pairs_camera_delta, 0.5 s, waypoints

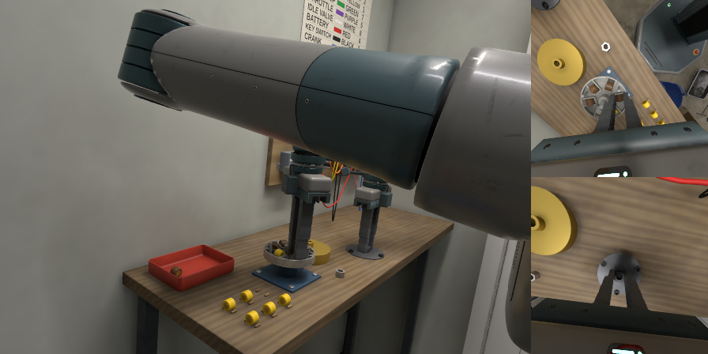R 272 189 981, -10 98 18, 64 -8 76, 24. L 66 152 745, -9 98 18, 34 20 -92, 18. Base. Camera 349, 9 -98 -18

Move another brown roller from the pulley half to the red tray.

R: position x=+0 y=+0 z=+0 grip=-24 | L: position x=+2 y=-49 z=-9 rotation rx=-0.1 ry=-0.5 rz=-0.1 grip=-5 | base forward=+0 left=+0 turn_left=+0.0
